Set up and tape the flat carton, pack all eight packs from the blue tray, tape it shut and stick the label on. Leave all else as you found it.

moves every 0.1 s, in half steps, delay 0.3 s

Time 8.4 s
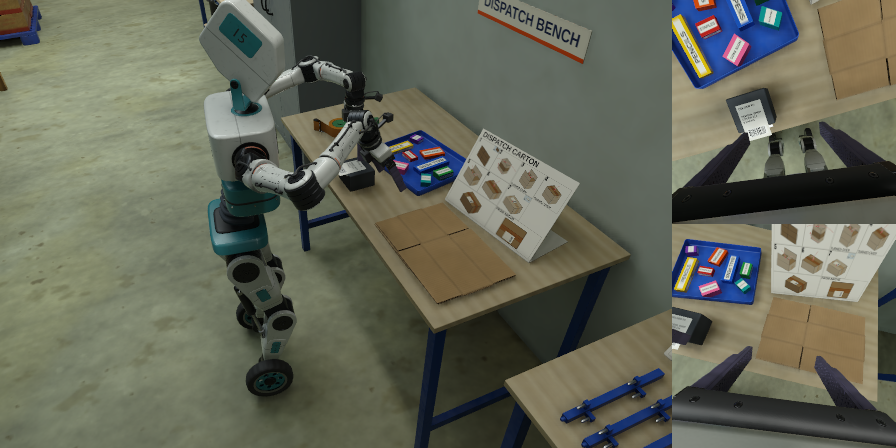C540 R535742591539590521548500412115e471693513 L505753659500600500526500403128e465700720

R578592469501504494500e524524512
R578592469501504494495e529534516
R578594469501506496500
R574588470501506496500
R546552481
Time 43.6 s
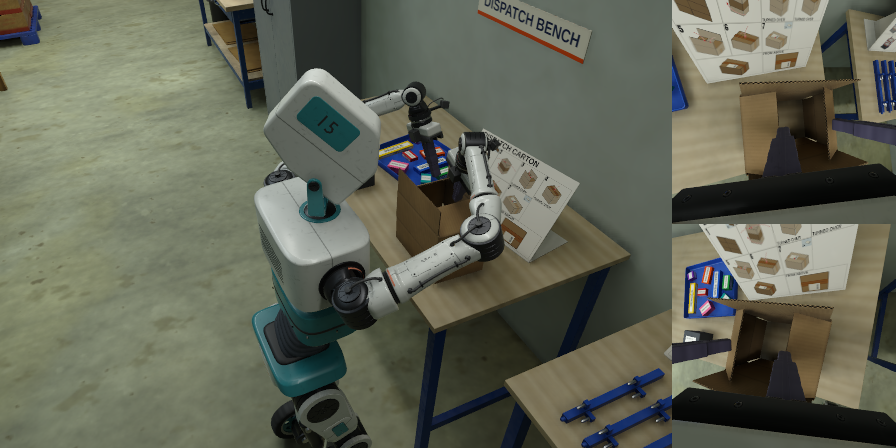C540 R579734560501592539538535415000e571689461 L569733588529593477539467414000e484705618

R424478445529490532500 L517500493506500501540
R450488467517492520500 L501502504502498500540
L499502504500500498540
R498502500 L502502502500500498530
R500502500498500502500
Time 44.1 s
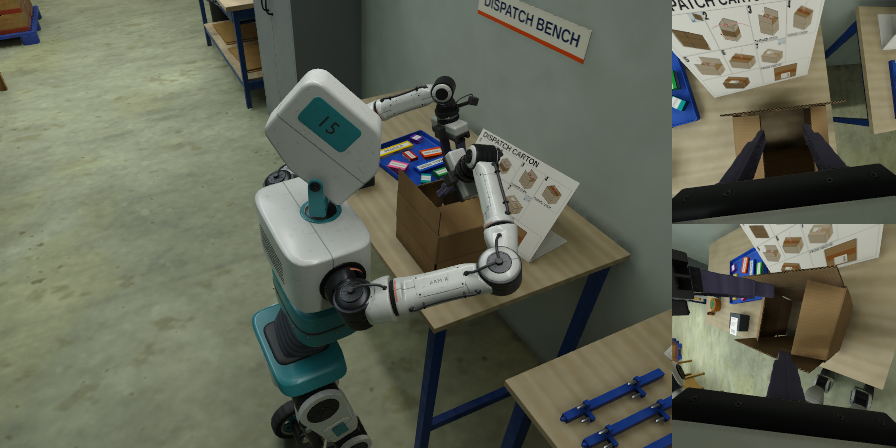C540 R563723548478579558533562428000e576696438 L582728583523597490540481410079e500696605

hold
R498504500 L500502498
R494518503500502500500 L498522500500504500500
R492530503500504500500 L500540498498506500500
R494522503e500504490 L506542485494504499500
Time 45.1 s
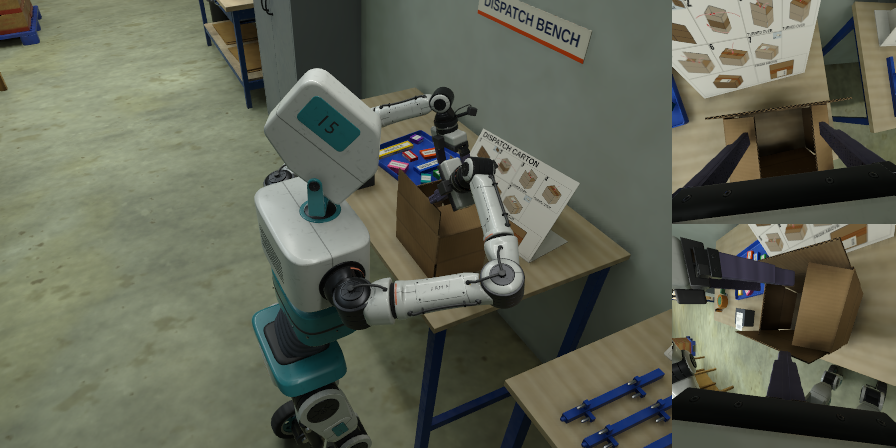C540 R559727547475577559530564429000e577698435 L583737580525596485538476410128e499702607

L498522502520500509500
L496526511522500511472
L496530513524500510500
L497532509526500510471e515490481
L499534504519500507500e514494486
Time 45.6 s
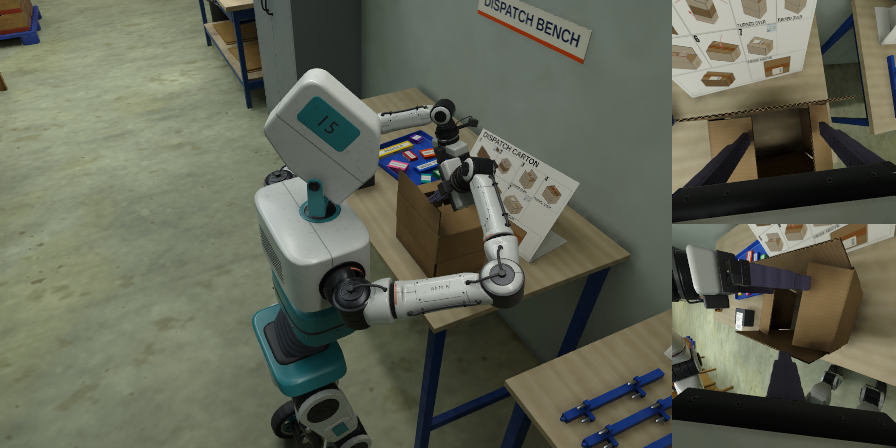C540 R559728547475577559530564429000e577698435 L584744577524596487538478410128e501705607

R500502500 L498538502513500506500
R500512502 L498538502
R500522500 L500534500
R500516500 L500522502
R502506500 L500510502
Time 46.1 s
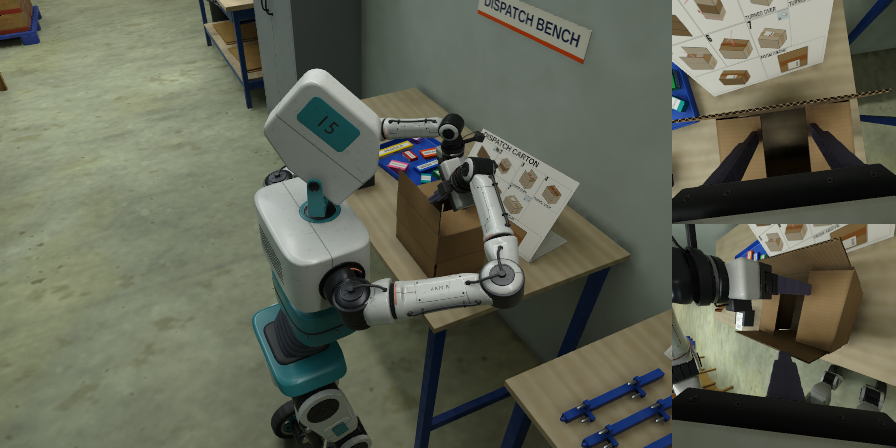C540 R559728547475577559530564430000e577699435 L584753579516598506539499408095e505704603

R509506503
R519506507
R526508510
R530512513
R537516514
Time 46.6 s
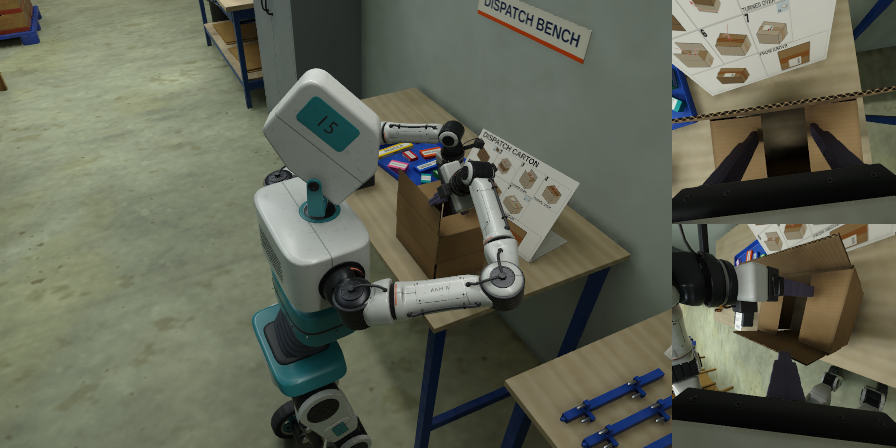C540 R559730547475576560530565430000e577700435 L584756579516598507539500408096e505706603

R543522517
R548532519 L498506500
R548540519
R541548518e502518514
R532556513e502516510
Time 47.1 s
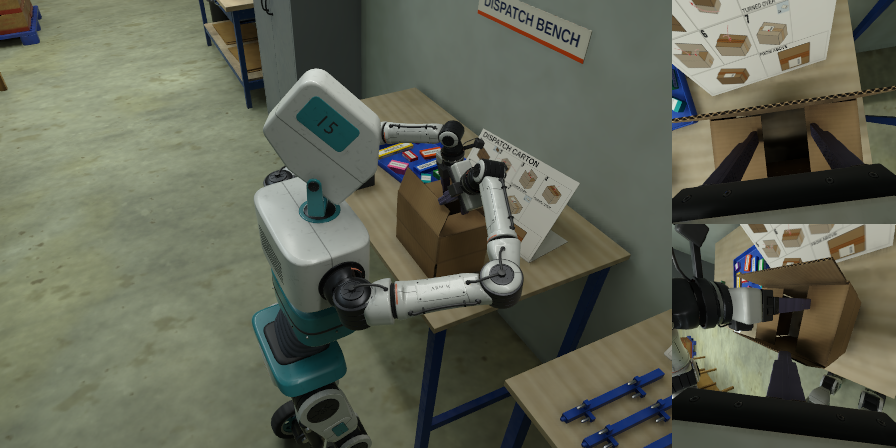C540 R567732551474576559530565430000e578702439 L584756579517598507539500408096e505706603

R519562507
R507566503 L500496502
R496564499 L500454502
R491552497 L498410498
R493534497498500500500 L493388497e499440482
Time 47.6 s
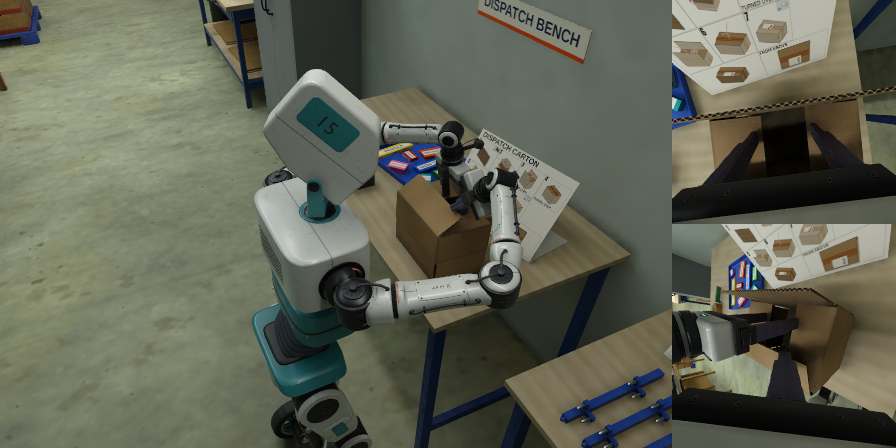C540 R577742555475576560530565430000e579708442 L583757579516599507539500408096e505706603

R496518499 L493390497499502496486
R498510498 L503412506502510486500
L517440520504520473460
L530470534504530459500
L537490539504538449460
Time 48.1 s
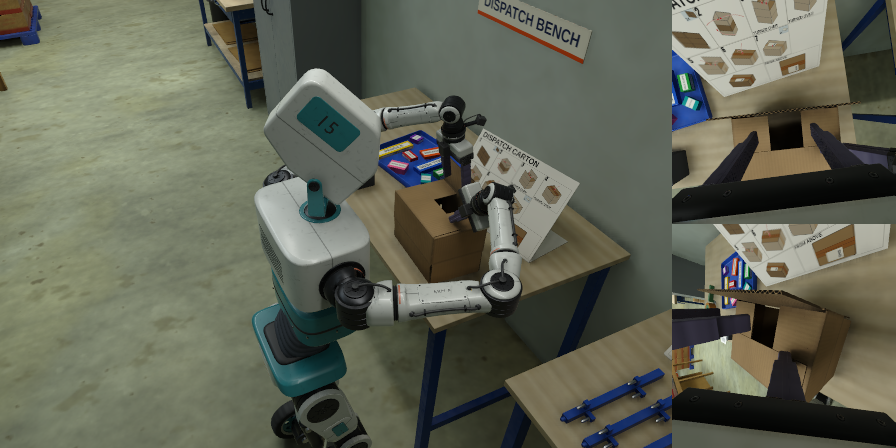C540 R577752555475576560530565430000e579712441 L582734578517598506538499408096e505695600

L539496540505542442472
L541496540505542441465
L538496538505542441500e417566552
L534496533503540445500
L520496521503524465500
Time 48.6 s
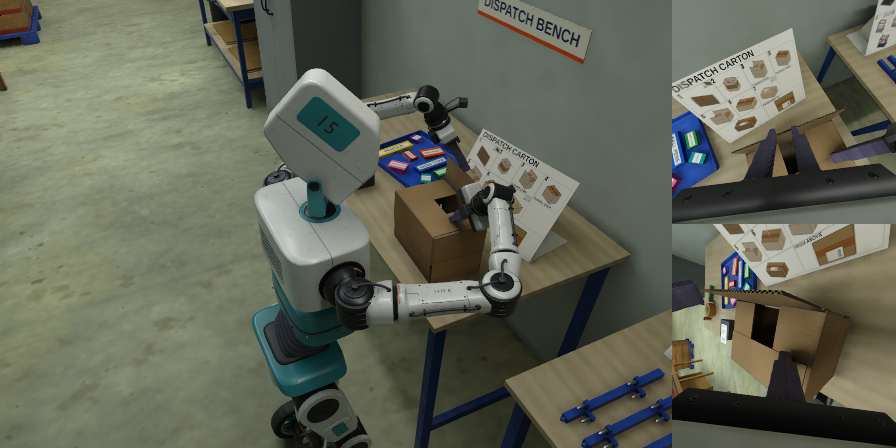C540 R577752555475576560530565430000e579712441 L590726587556583499507494400028e490702614

L507498509500508488500
hold
hold
hold
hold
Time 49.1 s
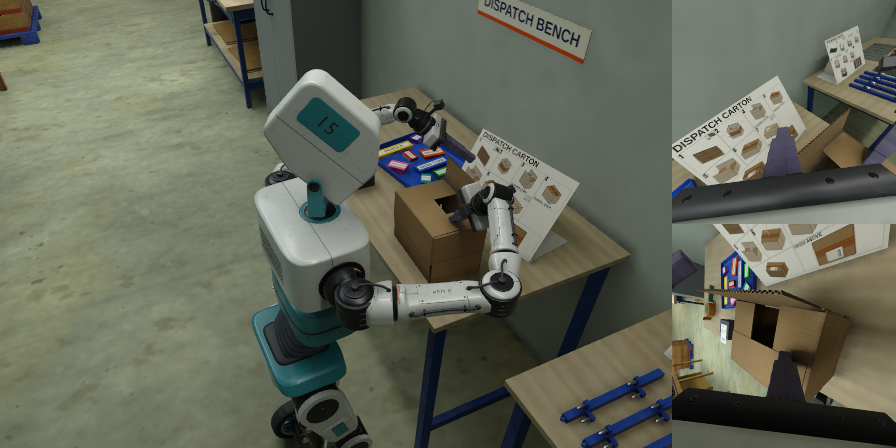C540 R577752555475576560530565430000e579713441 L597725594580557483479500402000e475715623

L495516497500502500500
L491530493
L489536494500504500500
L489532492500504500500
L484520490
L478506491
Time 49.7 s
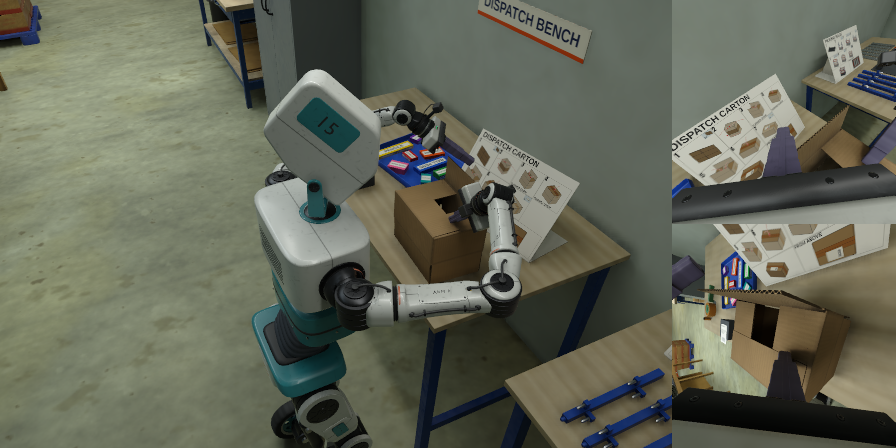C540 R577752555475576560530565430000e579713441 L596728593580557482478500402000e474716623

L472504490
L468508487
R500510500 L461512484
L459518482500502502500
L457526483
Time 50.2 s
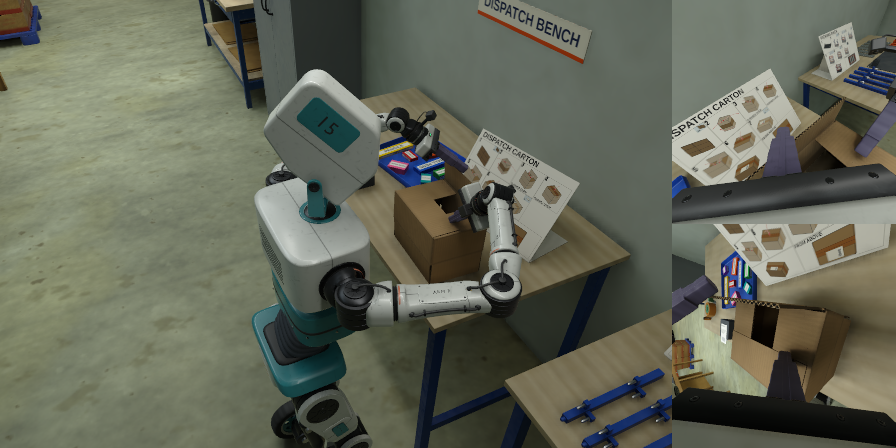C540 R577752555475576560530565430000e579713441 L590732591580557481476500403000e468718624

L457534483
L460542488
L465546493
L472548502
L479548507e470500501
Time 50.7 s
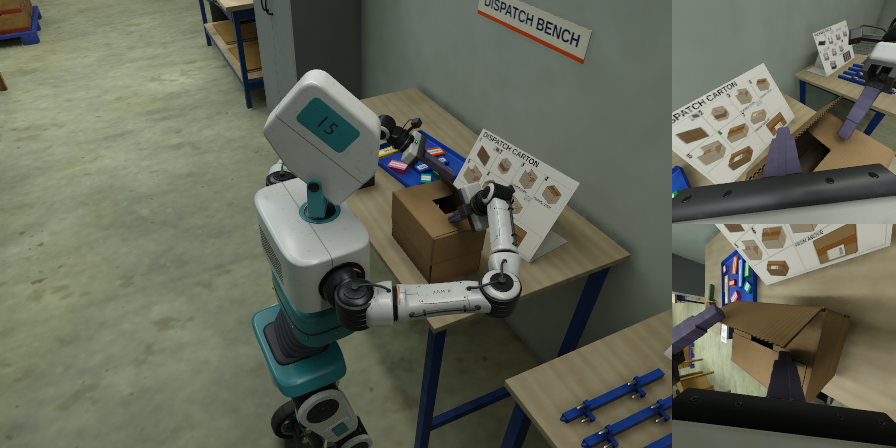C540 R576752555475576560530565430000e579713441 L579736586580556481476501403000e458720626

L487546506
L487556506
L489564506
R508500499 L491572507
R513460492 L491570507
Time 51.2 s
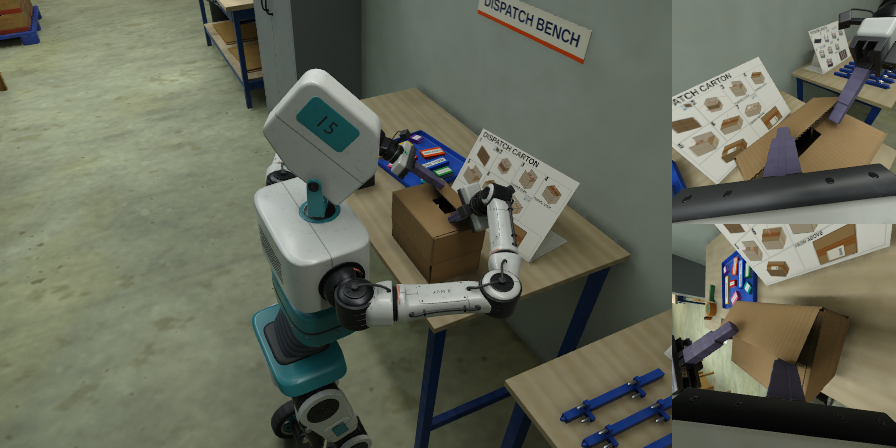C540 R576752555475576560530565430000e579713441 L573743585582554480475501403000e450721626

R518414483 L493552507
R511386480e494444499 L501464504
R507392479e492446503 L498414500
R504436487e494468503 L500392500
R502482498e496486501 L502398500
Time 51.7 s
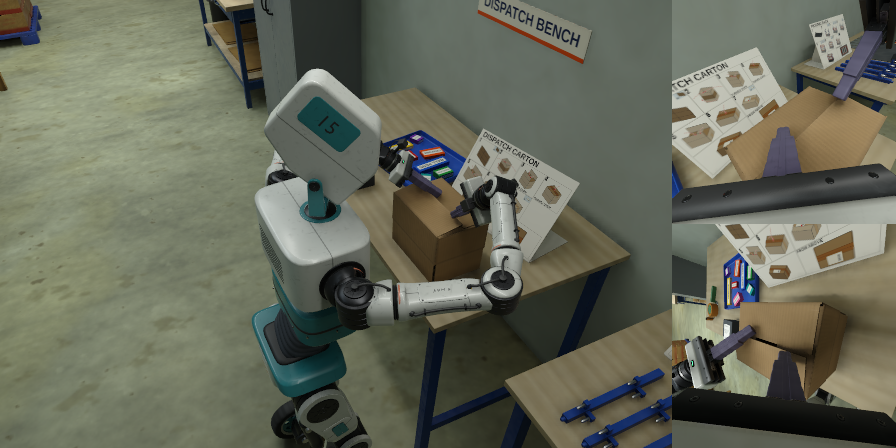C540 R578743553475576560530564430000e579709441 L572751585581555480476500403000e447723626

Re498494500 L502436500
L500478500
hold
hold
hold
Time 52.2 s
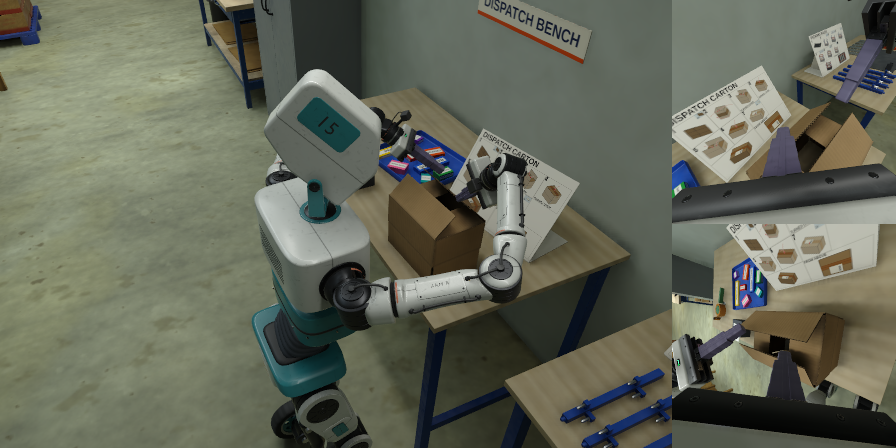C540 R579728550475577559530564429000e577700441 L571728585579557480476500403000e453716626

R500500500
R503492481497500494500 L484492503499494508500
R506478450494498487500 L455478507501484522500
R510474420488496478500 L422472508501474534500
R514486397485494472500 L398484510501464546500
R517496388483494468500 L385492514502460552500
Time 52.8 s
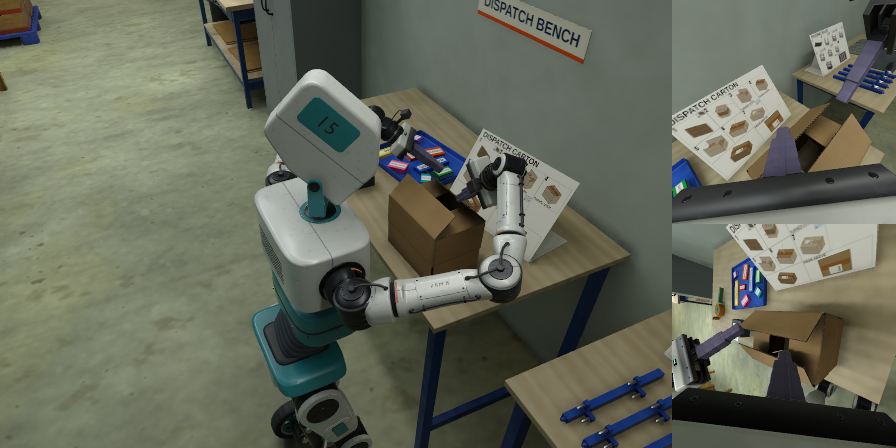C540 R579728549476578558531563429000e577700440 L570727586578559481478499403000e453715626

R518498386483494468500e480480422 L383494513502460552500e525446490
R516498384481494469500 L408494508503470542500
R516498382481494467500 L454496505501486522500
R516496384481494467500
R518496386481494469500
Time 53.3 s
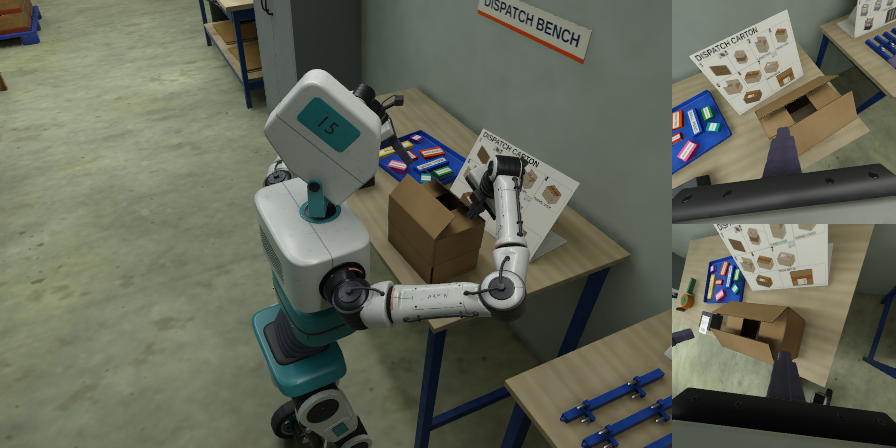C540 R583724521496588547549543424000e574694421 L543723589551586504510498401000e458704625

R518496386481494469500e462504427 L500502500
R516494384481494469500
R512494411484494476500
R506498459492498489500
hold
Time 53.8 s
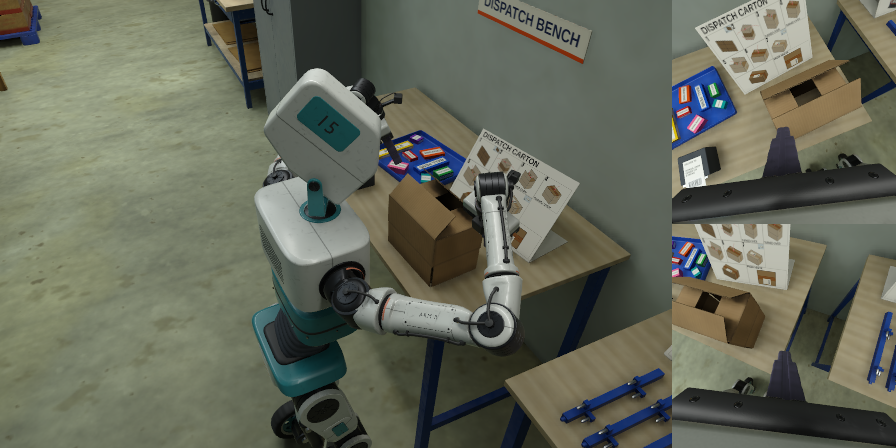C540 R587723489523592533561512422000e565694400 L537722589542591507517500401000e459701624

hold
hold
B495500500
B483500500
B468500500
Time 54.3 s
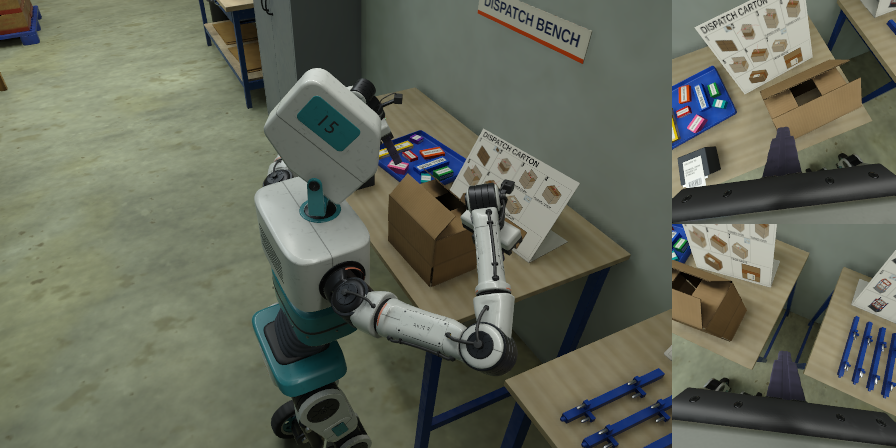C540 R589722478533591527564500423000e560696393 L537722589542591507517500401000e459701624

B459500500
B459500500
B469500500
B486500500
B498500497
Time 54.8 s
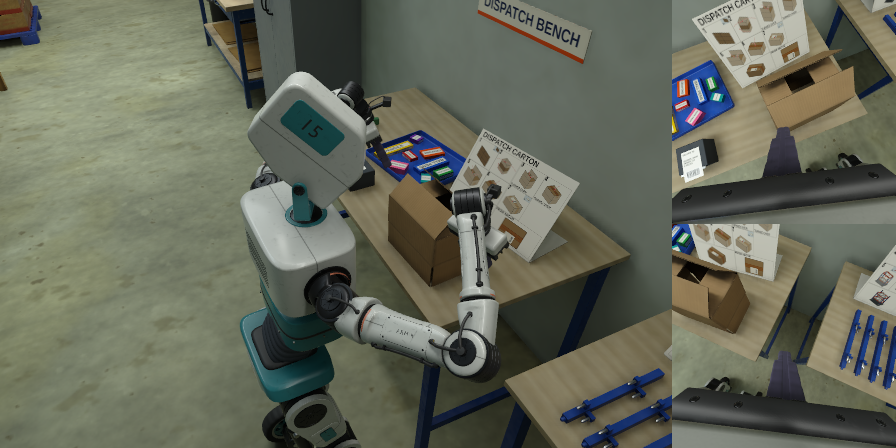C540 R578722472532591527564500423000e549696388 L526722584542591507517500401000e448701619

B502500492
B502500486
B501500479
R500500498 B500500472
L502500500 B499500466
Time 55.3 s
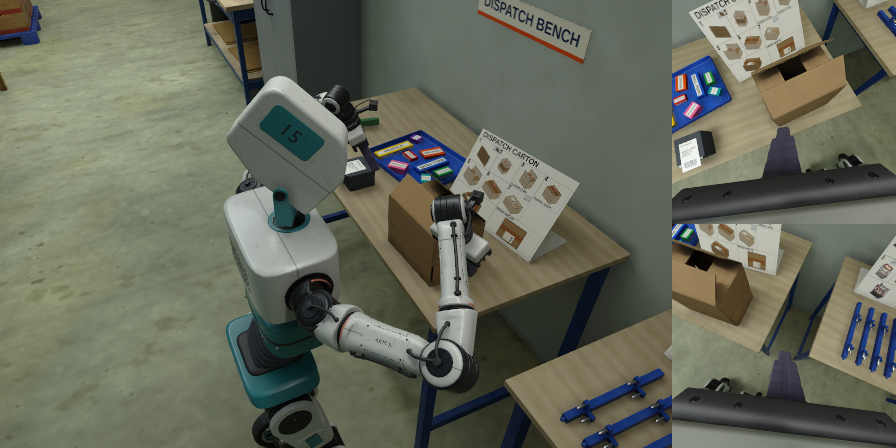C540 R571723468533591527563500422000e541696383 L520723580542591506516500401000e442701616

B499500461
B500500456
R500500498 B500500450
L502500500 B500500445
L502500498 B500500441
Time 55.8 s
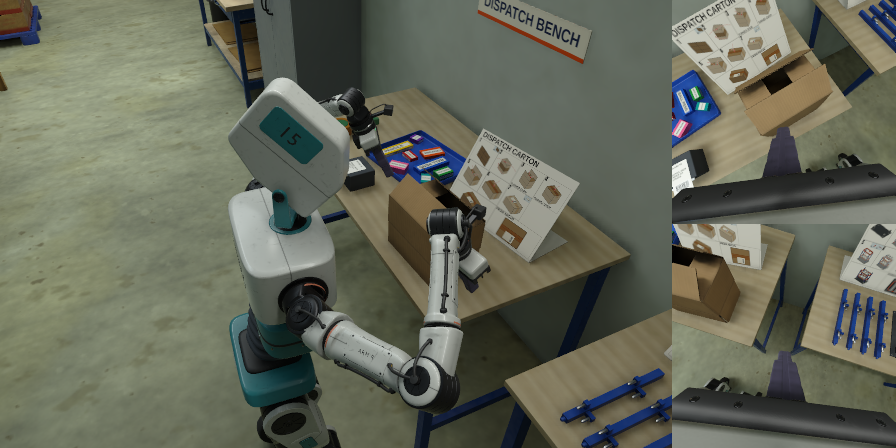C540 R568722453536591523554500416000e529696373 L531722571542591502504500400000e458701616

B500500436
B500500432
B500500429
B500500426
B500500423
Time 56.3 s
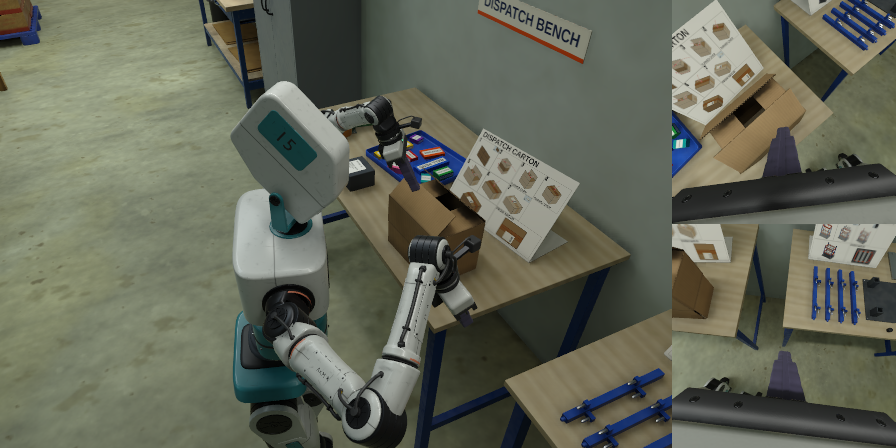C540 R559722428540591515534500406000e504696358 L549722550542591492482500402000e487701610

B500500421
B500500419
B500500418
R498500498 B500500417
B500500417
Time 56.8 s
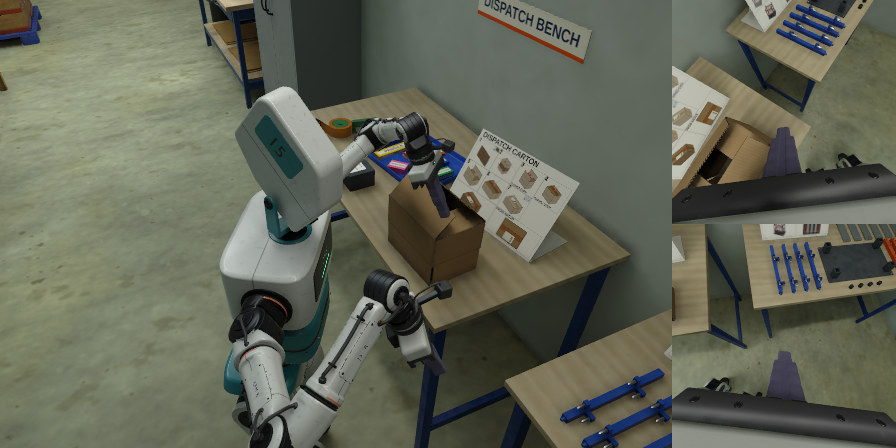C540 R540722397542591503506500400000e466696346 L565722518538591481455500411000e523701592

B500500417
B500500418
B500500419
B500500421
B500500423
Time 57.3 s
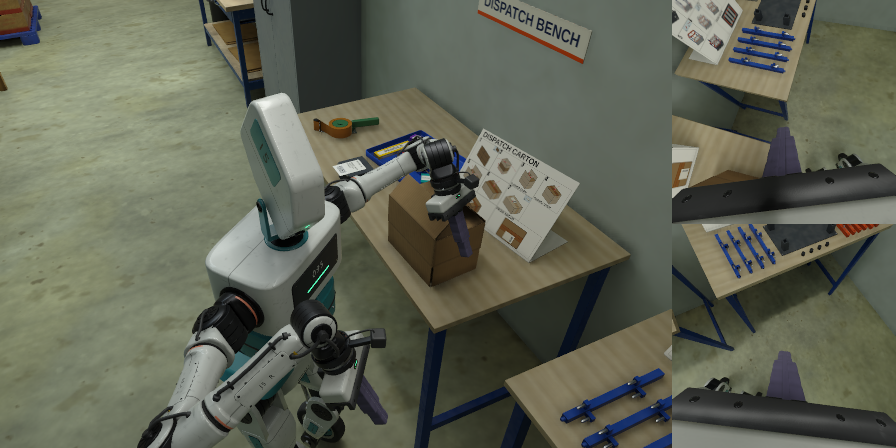C540 R508722372541591489474500404000e422697347 L571722478530591470429500430000e555701562

B500500425
B500500428
R502500500 B500500432
B500500436
B500500441
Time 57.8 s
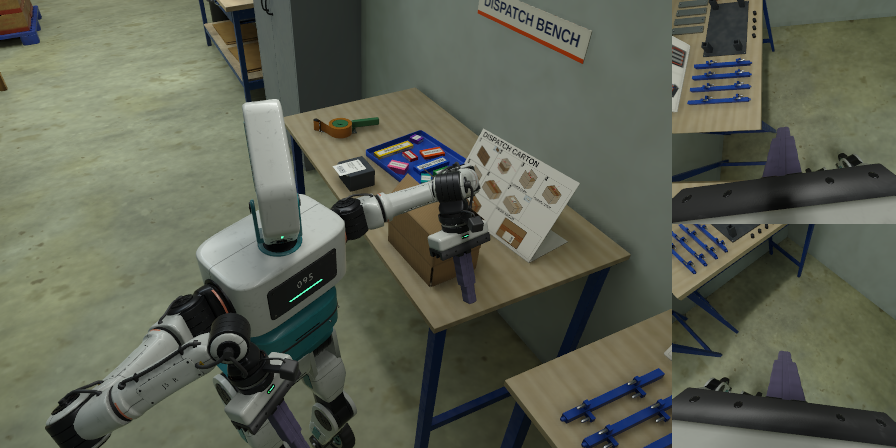C540 R473722358536591477446500416000e383697361 L564722441519591462411500454000e574701526

R500500502 B500500445
B500500450
B500500455
L500500502 B500500461
B500500466
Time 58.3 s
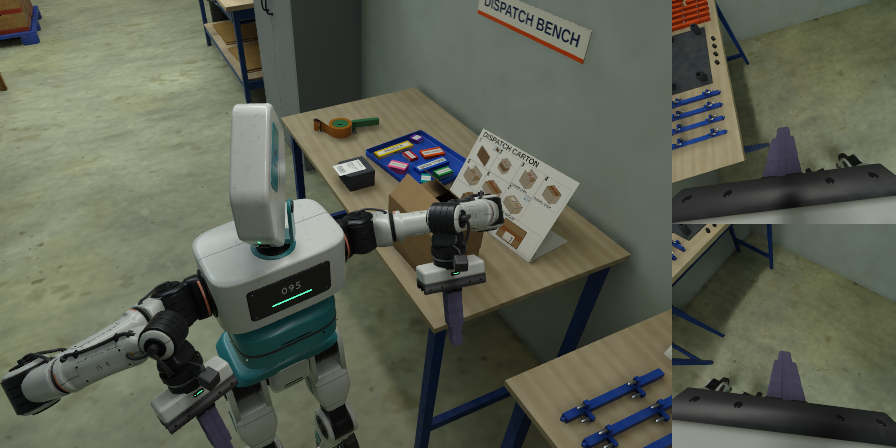C540 R443723356529591469427500431000e357696379 L551722414510591459403500477000e581701494

R502500500 B500500472
B500500479
B500500485
R502500500 L502500502 B500500491
hold
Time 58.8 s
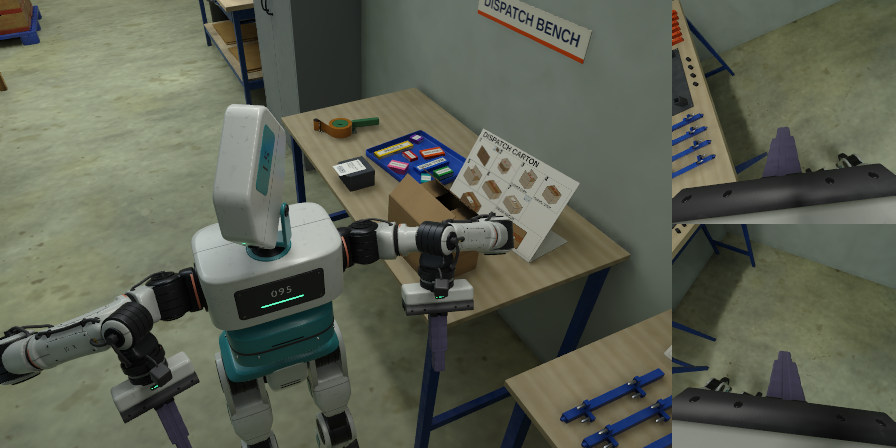C540 R425722358525591465418500443000e343696393 L541722400504591458400500492000e582701475

B498500500
B494500501
B489500500
B485500500
B482500500
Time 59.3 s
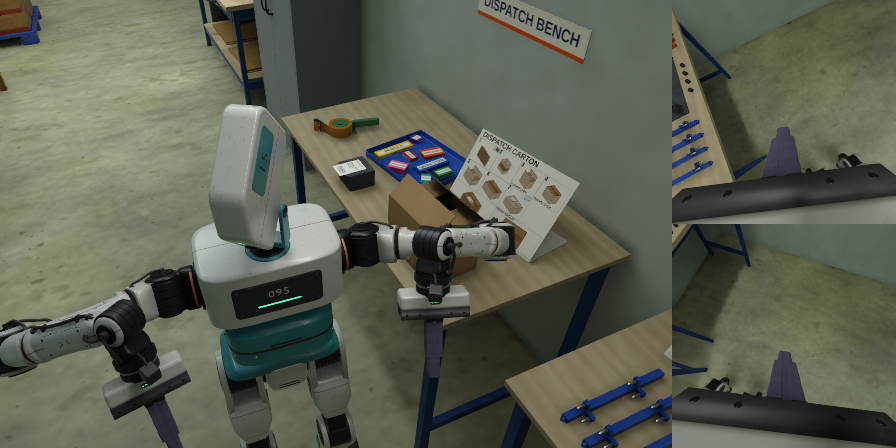C540 R421723358523591465416500445000e340696397 L538722397502591458400500495000e582701471

B478500500
B474500500
B471500500
B467500500
B463500500
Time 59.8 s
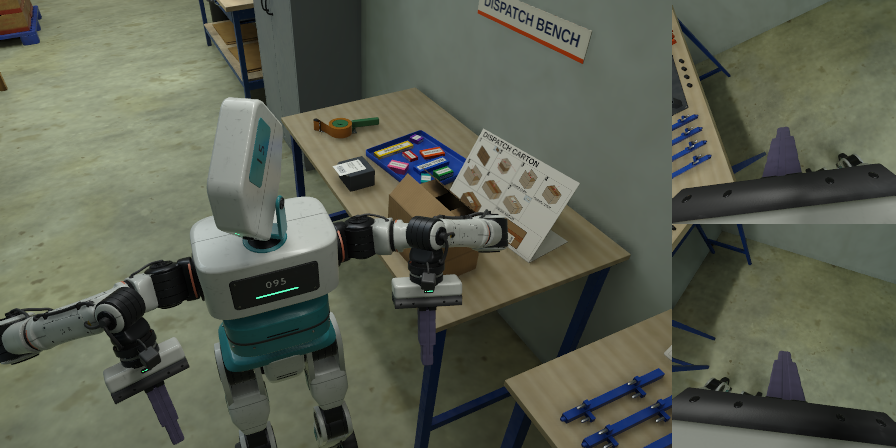C540 R419723367523591465416500445000e338696405 L536722406502591458400500494000e579701480

B460500500
B457500500
B454500500
B451500500
B448500500
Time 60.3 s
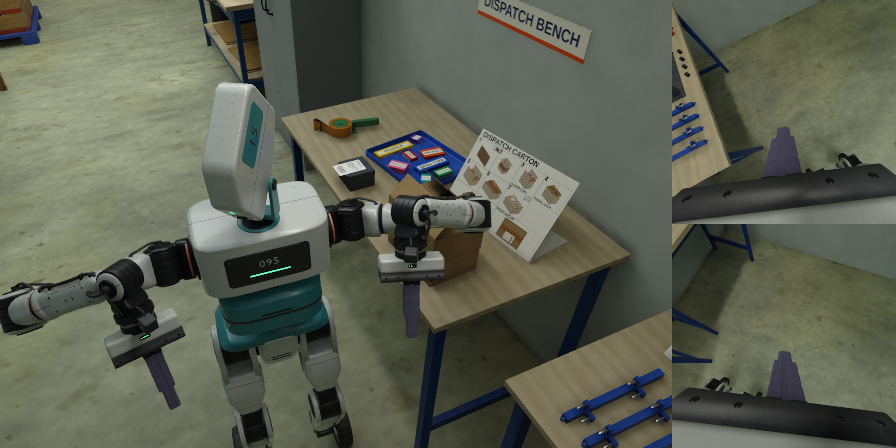C540 R413723385523591465416500445000e332696423 L529722424502591458400500494000e573701498

B445500500
B443500500
B440500500
B438500500
B436500500
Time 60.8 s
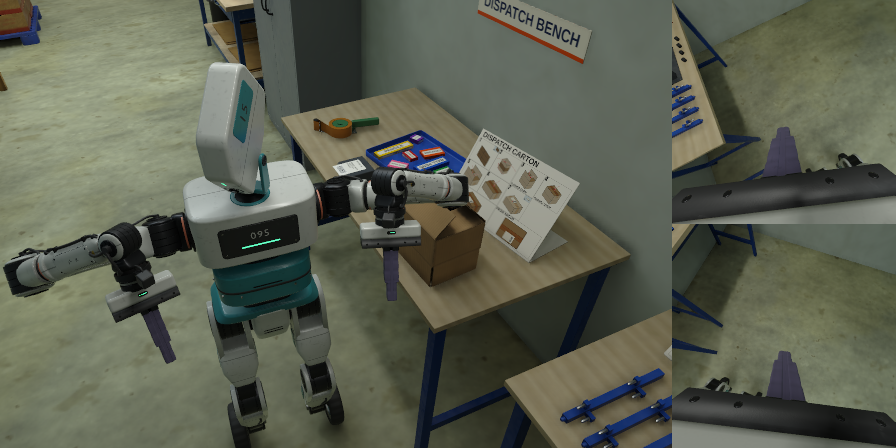C540 R404723411523591465416500445000e323696449 L521722450502591458400500494000e564701524

B434500500
B432500500
B431500500
B430500500
B428500500
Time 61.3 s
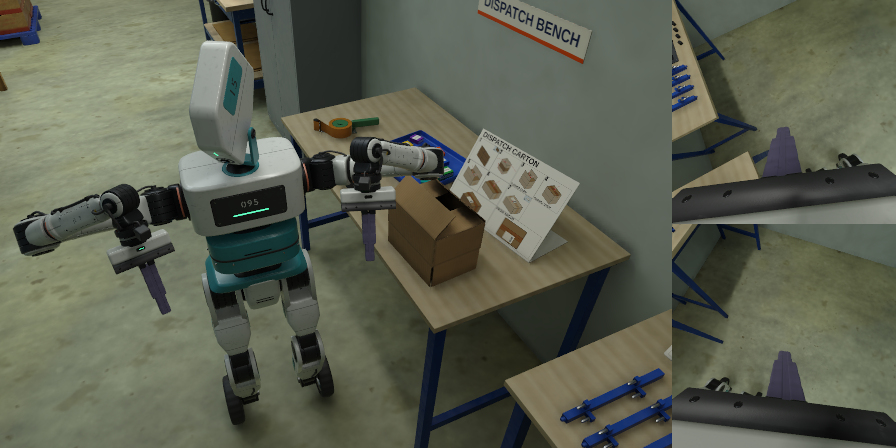C540 R393723445523591465416500445000e312696482 L509722484502591458400500494000e553701557

B427500500
B427500500
B426500500
B426500500
B426500500
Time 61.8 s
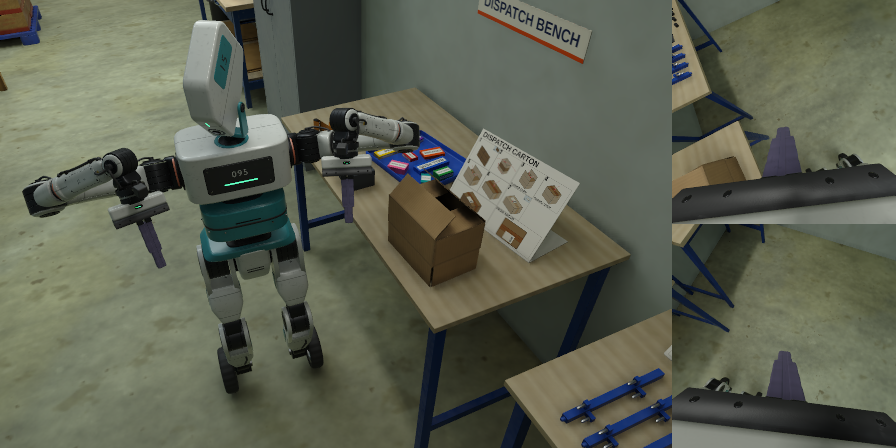C540 R380723482523591465416500445000e299696520 L497722521502591458400500494000e540701595

B426500500
B426500500
B426500500
B427500500
B429500500
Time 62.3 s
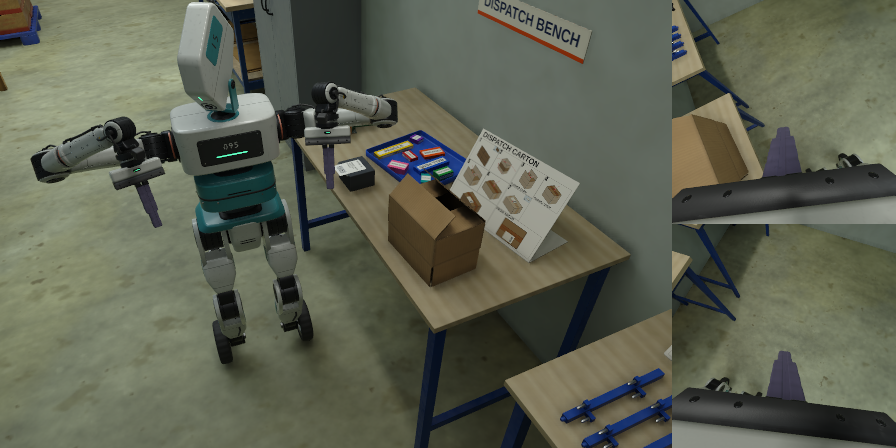C540 R367722521523591465416500445000e286696559 L484722560502591458400500494000e527701634

B430500500
B431500500
B432500500
B434500500
B436500500
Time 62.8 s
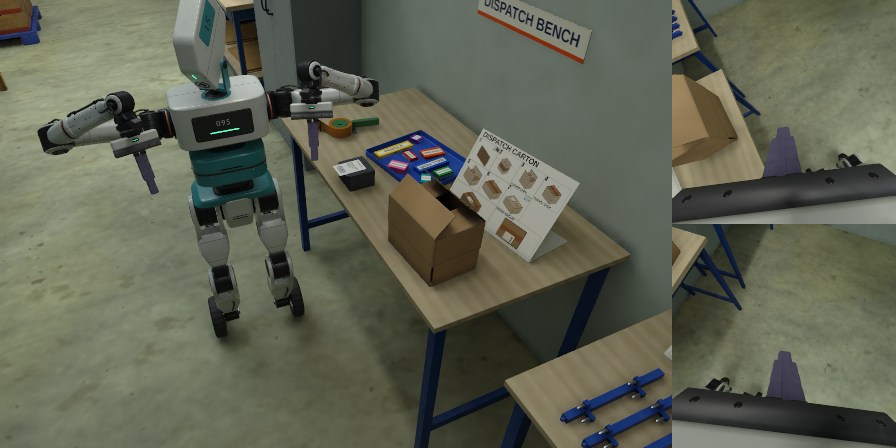C540 R354722560523591465416500445000e273696597 L471722599502591458400500494000e514701672

B439500500
B441500500
B443500500
B445500500
B448500500
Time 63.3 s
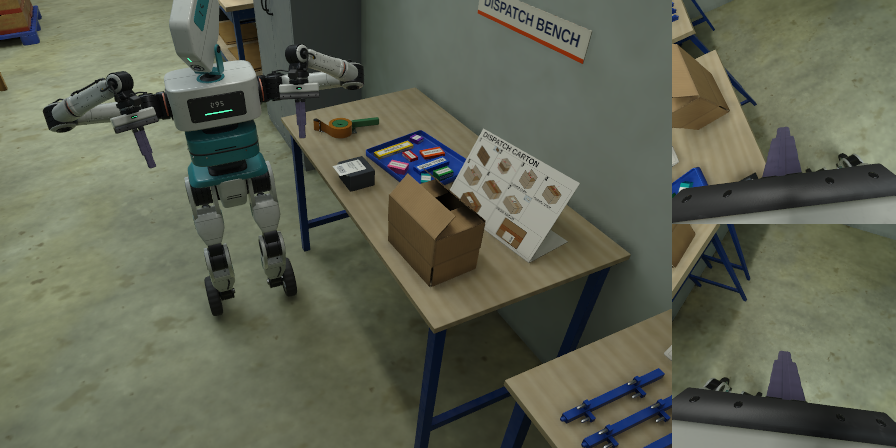C540 R342722594523591465416500445000e261696632 L459722633502591458400500494000e503701707

B451500500
B455500500
B458500500
B461500500
B464500500
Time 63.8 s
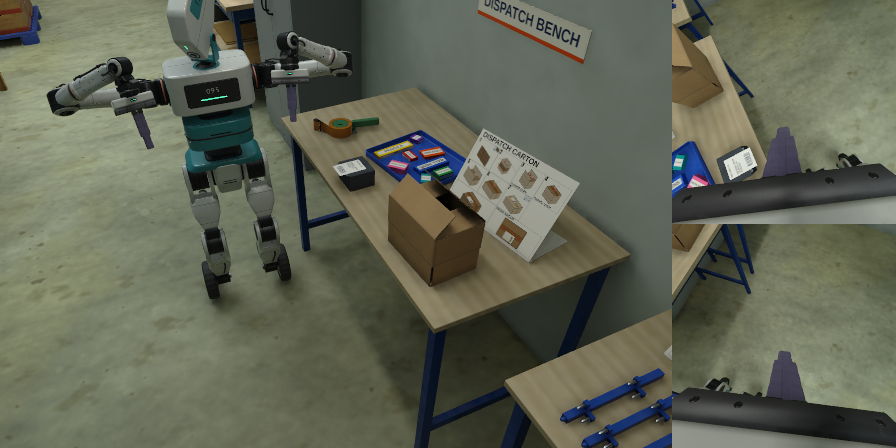C540 R333722623523591465416500445000e252696660 L450722662502591458400500494000e493701735

B467500501
B471500501
B475500500
B479500499
B483500500
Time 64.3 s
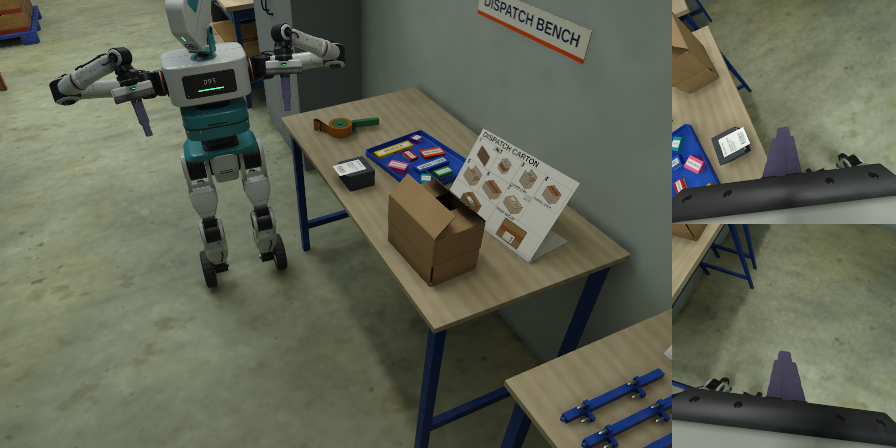C540 R326722643523591465416500445000e245696680 L443722682502591458400500494000e486701755

B487500500
B490500500
B494500500
B498500501
B500500508
